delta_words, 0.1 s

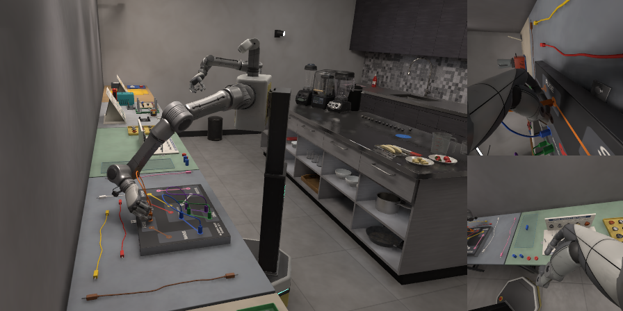R -223 355 2396, 31 73 -61, -94 31 -12, 14, tips 16 29 122, 18 72 124, 7 47 81, -11 44 71. L -304 705 1281, 77 63 8, -7 -4 100, 0, tips 18 -39 121, 19 -62 122, 7 -49 67, -11 -47 60. Base. Camera 759, 1 32 95, 100 -4 0

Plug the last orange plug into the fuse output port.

R left 1 up 1 near 1 tipaway 0 open 1t500500500i500501500m500500500r500500501 L right 5 down 9 away 2 tipaway 0 close 1t504468483i506530479m500500500r500500500 B500500500
